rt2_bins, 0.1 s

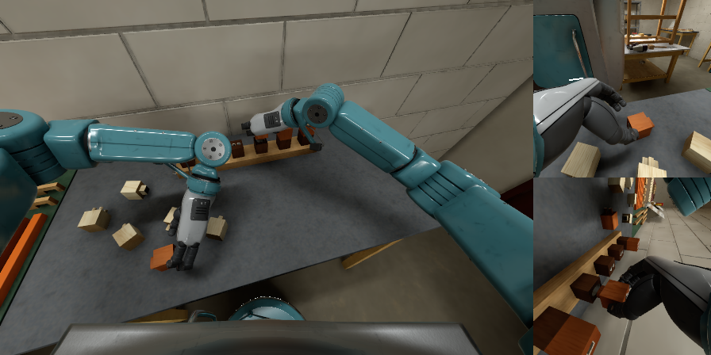R 609 18 123, 74 18 -65, -23 97 0, 34, tips 15 21 124, 22 70 125, 4 70 125. L 279 197 72, -22 61 -77, 94 34 0, 51, tips 15 -14 124, 21 -80 125, 4 -80 125. Base. Camera 165 0 459, 61 0 -79, 0 -100 0

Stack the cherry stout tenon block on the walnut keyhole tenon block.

0 128 128 128 128 128 128 203 128 128 128 128 128 128 128 128 128 128 128 128 128 128 128 120 128 128 128 128 128 128 128 128 128 128 128 128
